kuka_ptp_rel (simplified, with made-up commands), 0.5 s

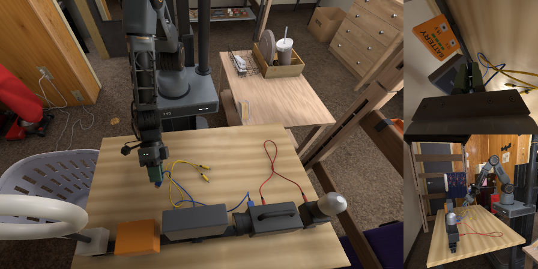R joints 16 22 131 -33 -23 -57, 518 -94 107, 73 0 -68, -66 22 -71, 10. Torso joints 419. Base. Camera 785 2 667, -59 11 -80, 18 98 0

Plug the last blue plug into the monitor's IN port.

PTP_REL {A1 1.41, A2 13.68, A3 -5.97, A4 -7.90, A5 -31.82, A6 -12.47}
GRIP(0.0)
